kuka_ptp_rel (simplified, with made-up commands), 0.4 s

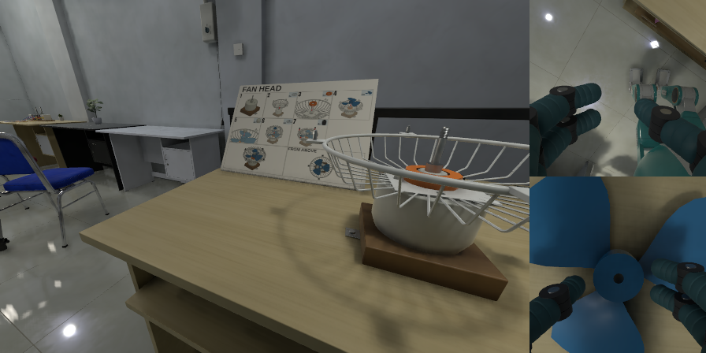R joints 79 101 -79 67 -71 60 -86, 472 -684 51, 15 -12 -98, -35 -93 6, 51, tips 0 -34 145, 12 34 147, -12 34 147. L joints 122 94 -58 127 -56 104 -22, 351 254 294, 0 0 -100, 1 -100 0, 25, tips 0 22 145, 12 -21 146, -12 -21 146. Torso joints 386. Base. Camera 188 -11 194, 93 -11 -34, -12 -99 0

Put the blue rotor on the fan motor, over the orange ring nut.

R: PTP_REL {A1 -1.19, A2 -1.23, A3 -0.54, A4 -0.70, A5 0.39, A6 -1.69, A7 -0.11}
R: GRIP(50.5)
L: PTP_REL {A1 -0.19, A2 0.00, A3 -0.13, A4 0.09, A5 -0.14, A6 -0.19, A7 -0.05}
L: GRIP(25.5)
SET_torso({t1 1.0})
